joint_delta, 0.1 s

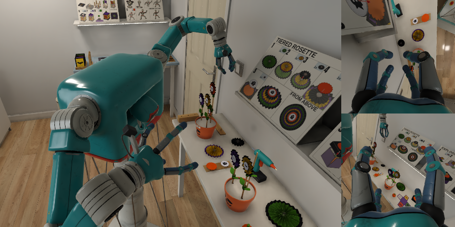R joints 18 44 32 120 -57 82 -96, 350 -295 577, 25 96 -7, 89 -26 -37, 126, tips 0 -73 123, 72 0 123, 0 72 123, -72 0 123. L joints 70 111 -46 127 -75 83 -74, 359 421 521, 36 4 -93, -36 -92 -18, 34, tips 0 24 123, 24 0 123, 0 -24 123, -24 0 123. Torso joints 608. Base. Camera 518 -724 953, -32 79 -52, 93 38 1

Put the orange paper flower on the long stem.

R500500500500499500500500 L463598456464552443349499t500500500i500500500m500500500r500500500 B500500500
